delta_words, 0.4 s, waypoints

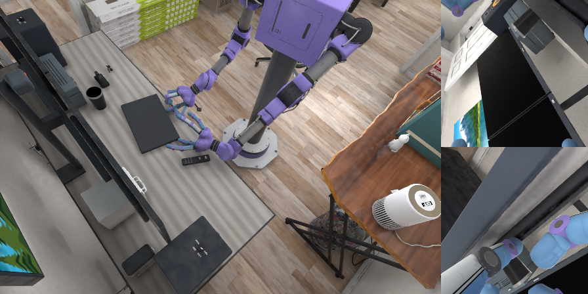R -183 1183 888, -77 49 -42, -42 -87 -24, 15, tips 0 0 179, 34 0 132, 0 35 132, -34 0 132. L -94 1084 691, -91 -2 41, -2 100 0, 195, tips 0 110 179, 110 0 179, 0 -110 179, -110 0 179. Camera 1209, 9 87 48, 99 -10 0

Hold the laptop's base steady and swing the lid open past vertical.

R left 2 up 2 tipaway 0 open 1t500499500i501500499m500501501r500500500 L away 1 tipaway 0t500500500
